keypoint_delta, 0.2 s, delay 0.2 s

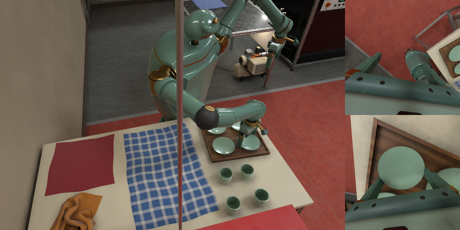R 350 947 802, 0 100 0, -73 0 -68, 106. L 545 744 1200, 0 100 0, -64 0 -77, 110. Base. Camera 1774, -2 69 72, 100 2 0

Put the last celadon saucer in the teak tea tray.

R499500500505500504499502498 L500500500 B500500500
